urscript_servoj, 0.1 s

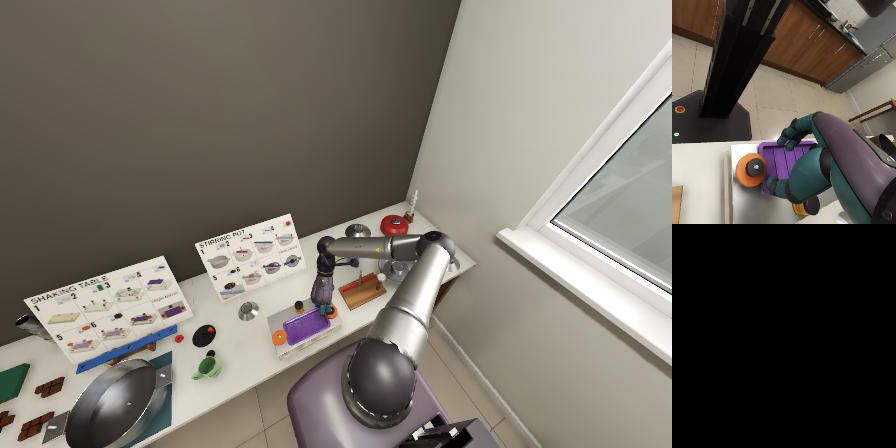R joints 60 92 67 100 120 -79 67, 375 -33 167, 0 1 -100, -81 58 1, 44, tips 15 18 125, 24 76 126, 7 77 125, -10 40 66, -21 39 59. Torso joints 903. Base. Camera 15 115 992, 63 -32 -71, -46 -89 0
servoj([1.0541, 1.6056, 1.1694, 1.7540, 2.1019, -1.3867, 1.1637])
rq_move(139)
set_thumb([0.015, 0.018, 0.125])
set_index([0.024, 0.076, 0.126])
set_middle([0.007, 0.077, 0.125])
set_ring([-0.010, 0.040, 0.066])
set_little([-0.021, 0.039, 0.059])
set_torso([0.903])
set_base([0.000, 0.000, 0.0000])

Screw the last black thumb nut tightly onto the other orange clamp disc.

servoj([0.8672, 1.5757, 1.1617, 1.7416, 1.9981, -1.5969, 0.8339])
rq_move(138)
set_thumb([0.015, 0.017, 0.125])
set_ring([-0.010, 0.040, 0.065])
set_torso([0.901])
set_base([0.000, 0.000, -0.0005])
